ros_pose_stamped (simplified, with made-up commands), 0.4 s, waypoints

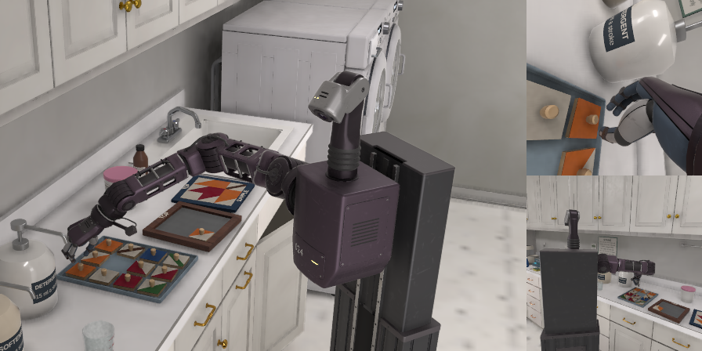R 464 -536 913, 8 -41 -91, 98 19 0, 25, tips 13 20 104, 20 58 106, 6 58 105, -8 34 56, -17 33 50. Base. Camera 879 1100 1865, -46 -79 -40, -87 49 4
pose: {position: {x: 0.4640, y: -0.5363, z: 0.9132}, orientation: {x: 0.621, y: 0.754, z: -0.138, w: 0.165}}
gripper: {position: 0.0252}
thumb: {thumb_x: 0.0128, thumb_y: 0.0204, thumb_z: 0.1044}
index: {index_x: 0.0198, index_y: 0.0582, index_z: 0.1056}
middle: {middle_x: 0.0057, middle_y: 0.0582, middle_z: 0.1054}
ring: {ring_x: -0.0079, ring_y: 0.0337, ring_z: 0.0555}
little: {little_x: -0.0175, little_y: 0.0328, little_z: 0.0498}
base: {forward: 0.0000, left: 0.0000, turn_left: 0.000}

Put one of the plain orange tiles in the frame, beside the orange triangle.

pose: {position: {x: 0.4628, y: -0.5350, z: 0.8868}, orientation: {x: 0.621, y: 0.754, z: -0.138, w: 0.164}}
gripper: {position: 0.0192}
thumb: {thumb_x: 0.0128, thumb_y: 0.0254, thumb_z: 0.1044}
index: {index_x: 0.0198, index_y: 0.0523, index_z: 0.1056}
middle: {middle_x: 0.0057, middle_y: 0.0532, middle_z: 0.1054}
ring: {ring_x: -0.0080, ring_y: 0.0336, ring_z: 0.0555}
little: {little_x: -0.0173, little_y: 0.0328, little_z: 0.0498}
base: {forward: -0.0001, left: 0.0000, turn_left: 0.000}
